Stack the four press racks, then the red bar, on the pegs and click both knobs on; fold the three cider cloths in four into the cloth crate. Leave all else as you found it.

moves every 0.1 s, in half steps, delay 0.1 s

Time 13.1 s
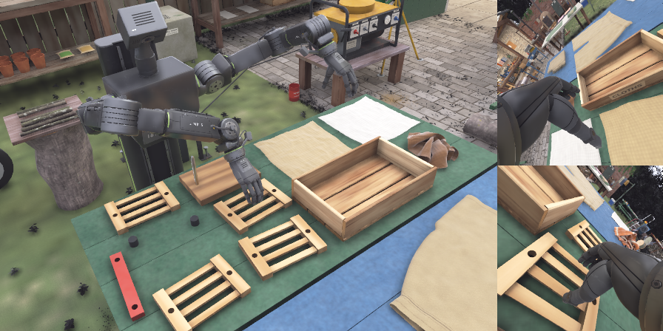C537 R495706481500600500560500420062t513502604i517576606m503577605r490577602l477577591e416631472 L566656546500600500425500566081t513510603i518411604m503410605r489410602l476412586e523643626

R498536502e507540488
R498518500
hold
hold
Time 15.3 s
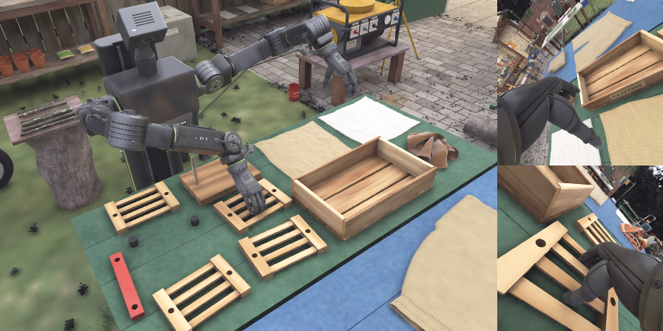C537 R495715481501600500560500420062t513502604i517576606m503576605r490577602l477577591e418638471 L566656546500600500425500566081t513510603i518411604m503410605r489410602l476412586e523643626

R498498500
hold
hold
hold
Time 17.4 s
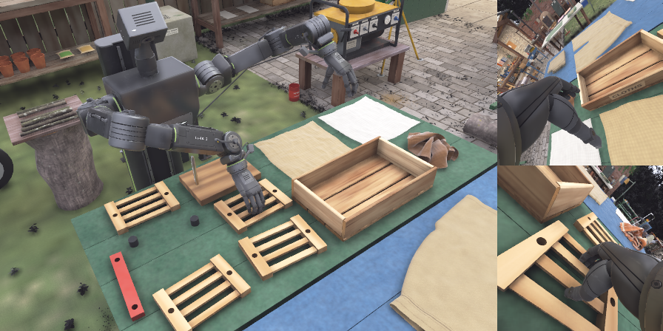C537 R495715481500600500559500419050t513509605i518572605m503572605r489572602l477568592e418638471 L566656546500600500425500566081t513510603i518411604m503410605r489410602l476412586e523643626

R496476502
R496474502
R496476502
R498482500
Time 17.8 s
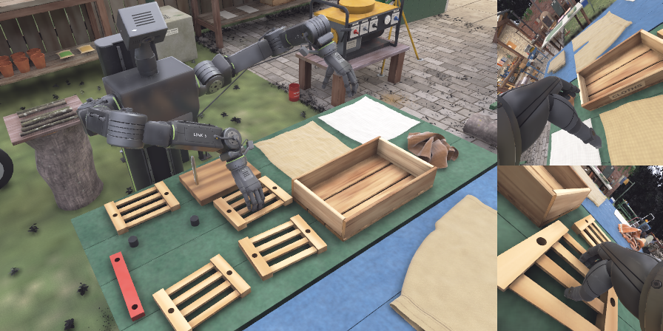C537 R495711481500600500559500419050t514509605i518572605m503572605r489572602l477568592e417636471 L566656546500600500425500566081t513510603i518411604m503410605r489410602l476412586e523643626

hold
hold
hold
R496478502t500536489i499479497r501494500
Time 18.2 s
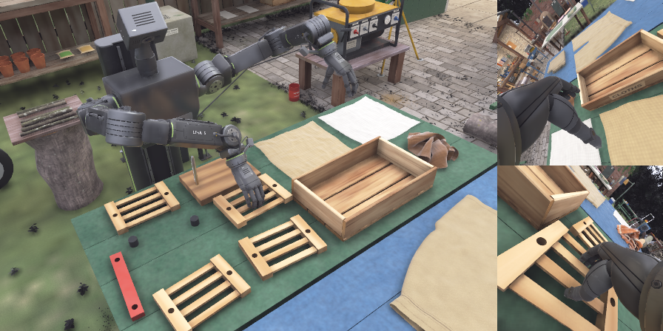C537 R495710481500600500559500419050t514509605i518572605m503572605r489572602l477568592e417636471 L566656546500600500425500566081t513510603i518411604m503410605r489410602l476412586e523643626

R496458502
R496432502e488464507
R496418502e484456509
R494412506
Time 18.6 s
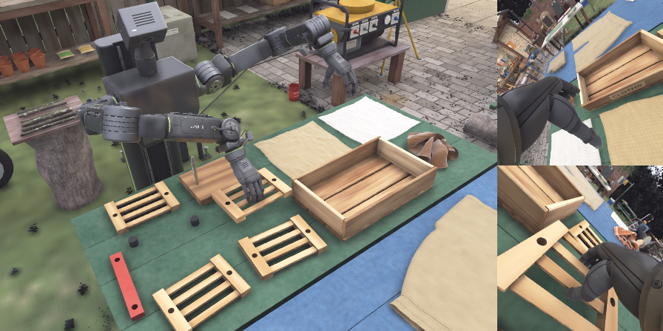C537 R495700481500600500559500419050t513509604i517572605m503572605r490572602l477568592e414630471 L566656546500600500425500566081t513510603i518411604m503410605r489410602l476412586e523643626

R492414508
R490418510
R485422513e483452519
R475426527500502500500e481438529
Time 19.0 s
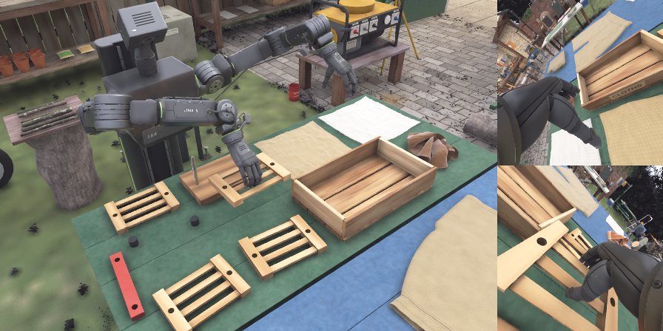C537 R494686482500600500559500419050t513509604i517572605m503572605r490572602l477568592e411623473 L566656546500600500425500566081t513510603i518411604m503410605r489410602l476412586e523643626

R464430540e476426541
R453440554e472426543
R447452562500502502500e472438539
R443470567e476448535
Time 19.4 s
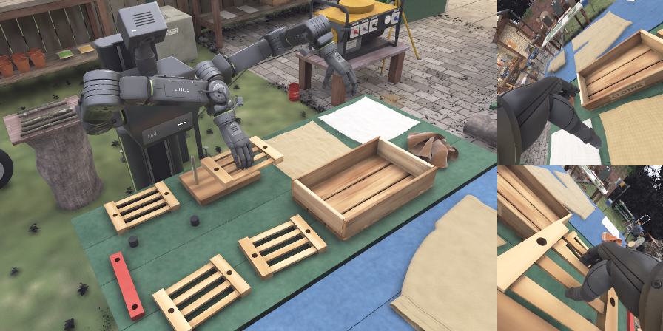C537 R487676490500600500558500419050t513509604i517572605m503572605r490572602l477568592e405611479 L566656546500600500425500566081t513510603i518411604m503410605r489410602l476412586e523643626

R443484569e480448543
R440496573502502500500e482454543
R438500575e484462537
R438504575e488472531
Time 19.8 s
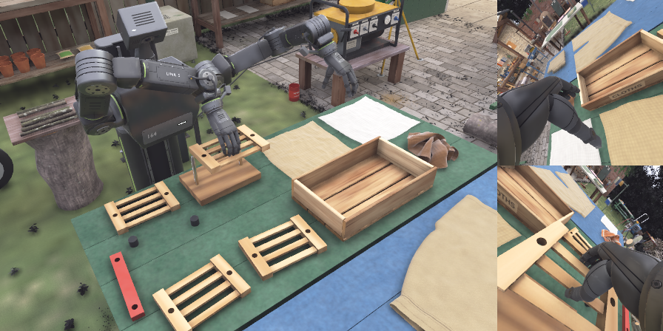C537 R477674503500600500557500418050t513509604i517572605m503572605r490572602l477568592e401602486 L566656546500600500425500566081t513510603i518411604m503410605r489410602l476412586e523643626

R443504569
R453508558
R464512542
R477520529
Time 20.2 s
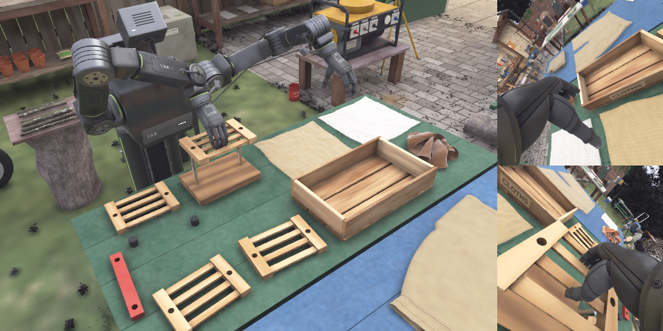C537 R469675513500600500557500418050t513509604i517572605m503572605r490572602l477568592e400599490 L566656546500600500425500566081t513510603i518411604m503410605r489410602l476412586e523643626

R483526517
R492520510
R494510504t499536489m501488498
hold
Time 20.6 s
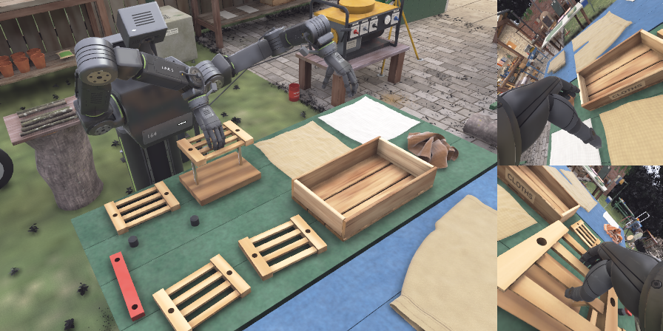C537 R467679515500600501557501418050t512509604i517572605m503572605r490572602l477568592e402599491 L566656546500600500425500566081t513510603i518411604m503410605r489410602l476412586e523643626

hold
hold
R498498502
R500500502498504500500t503537490r500494499
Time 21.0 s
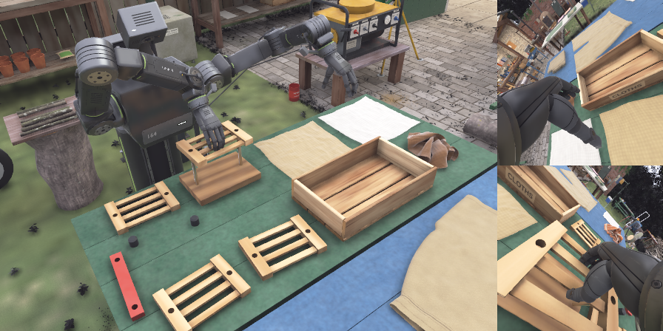C537 R467679515500600501557501418050t510509604i517571605m503572605r490572602l477568592e402599491 L566656546500600500425500566081t513510603i518411604m503410605r489410602l476412586e523643626

R500502502
R500504502498504500500
R498506502
R498506500
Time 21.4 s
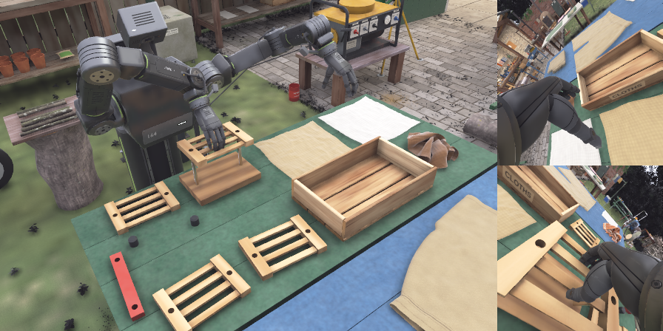C537 R468680516500600500555500417050t510509604i517571605m503572605r489572602l477568592e404599492 L566656546500600500425500566081t513510603i518411604m503410605r489410602l476412586e523643626

R496506500
R496504500t504537489
R496504500
R498506500
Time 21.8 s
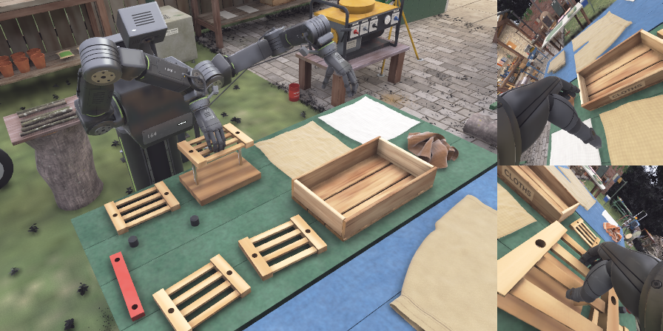C537 R468681516500600500555500417050t511509604i517571605m503572605r489572602l477568592e404600492 L566656546500600500425500566081t513510603i518411604m503410605r489410602l476412586e523643626

R498508500
R498508500
R498508502
R496508502
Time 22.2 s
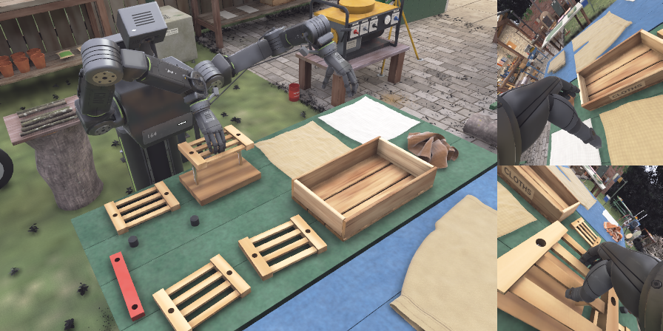C537 R468683516500600500555500417050t512509604i517571605m503572605r489572602l477568592e405600492 L566656546500600500425500566081t513510603i518411604m503410605r489410602l476412586e523643626

R496510502
R496510500
R498510500
R498508500
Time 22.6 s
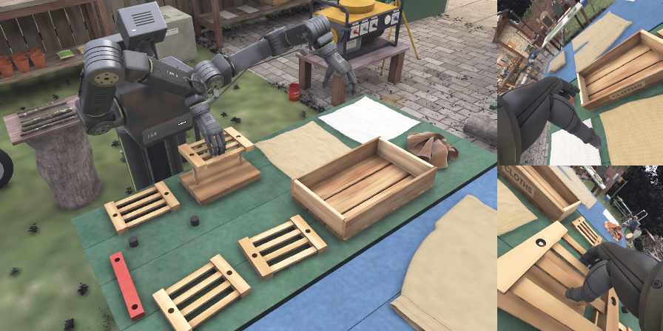C537 R468685516500600500555500417050t512509604i517571605m503572605r489572602l477568592e406601492 L566656546500600500425500566081t513510603i518411604m503410605r489410602l476412586e523643626

R498508500
R498510500e508500508
R496508500e508500508
R496504502
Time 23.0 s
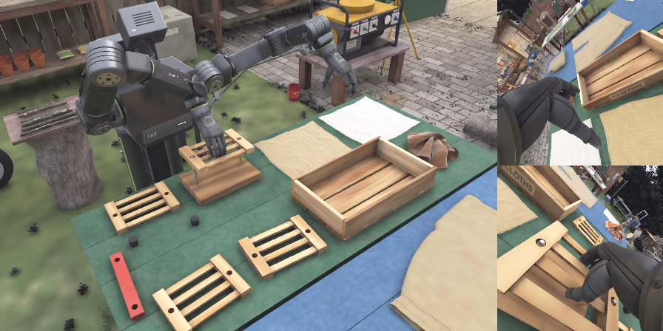C537 R468687516500600500555500417050t512509604i517571605m503572605r489572602l477568592e407601493 L566656546500600500425500566081t513510603i518411604m503410605r489410602l476412586e523643626

hold
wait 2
R498500500
R498504500
R498510500
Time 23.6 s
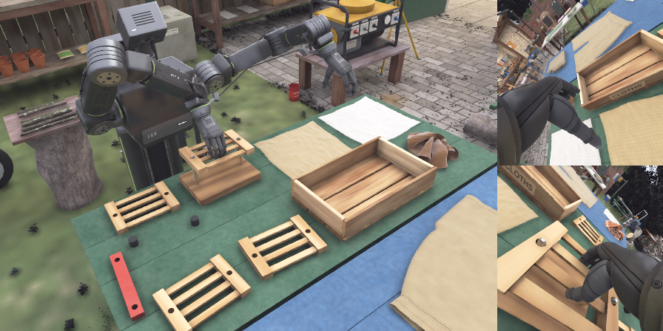C537 R468688516500600500555500417050t512509604i517571605m503572605r489572602l477568592e408601493 L566656546500600500425500566081t513510603i518411604m503410605r489410602l476412586e523643626

R498512500t504537489
R496512500
R496512500
R496512500e512514493
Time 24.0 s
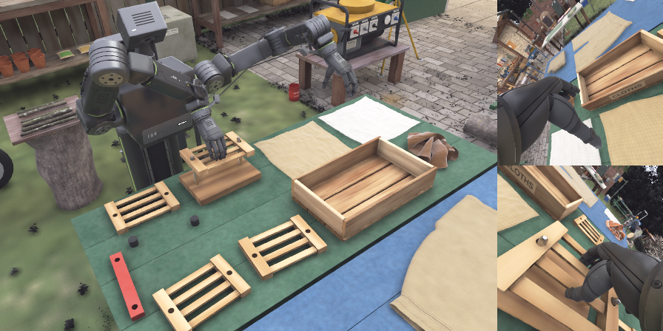C537 R468690516500600500555500417050t513509604i517571605m503572605r489572602l477568592e409602493 L566656546500600500425500566081t513510603i518411604m503410605r489410602l476412586e523643626

R498512502e515518489
R498512502e515522485
R498512502e515522485
R498512500e513522485
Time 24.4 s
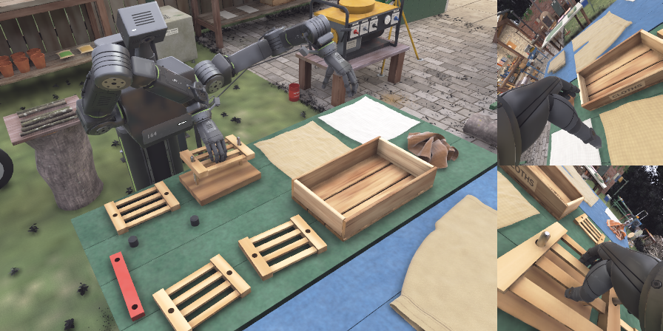C537 R468692516500600500556500417050t513509604i517571605m503572605r489572602l477568592e411605491 L566656546500600500425500566081t513510603i518411604m503410605r489410602l476412586e523643626

R498512500e513522485
R498514502e513522487
R498514502e515524487
R498512502e513522487
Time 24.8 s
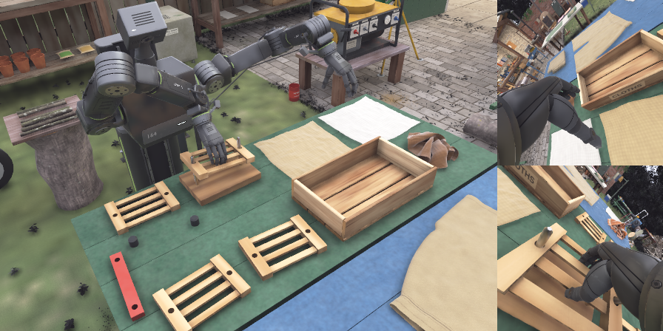C537 R468695515500600500555500417050t513509604i517571605m503572605r489572602l477568592e413609488 L566656546500600500425500566081t513510603i518411604m503410605r489410602l476412586e523643626

R498512502500500500500
R498496500e500498502
hold
hold
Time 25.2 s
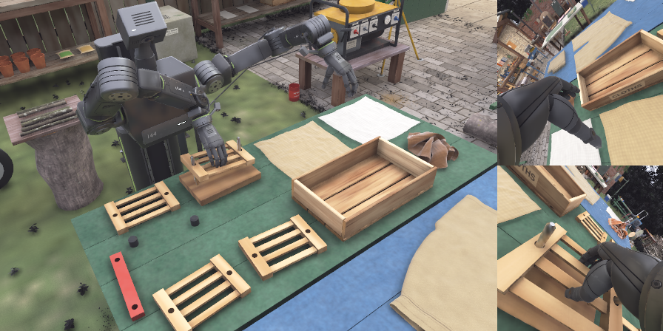C537 R468696516499600499556500417050t513509604i517571605m503572605r489572602l477568592e414609487 L566656546500600500425500566081t513510603i518411604m503410605r489410602l476412586e523643626

Rt502537489
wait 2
R498498502
R498502502
R496508502
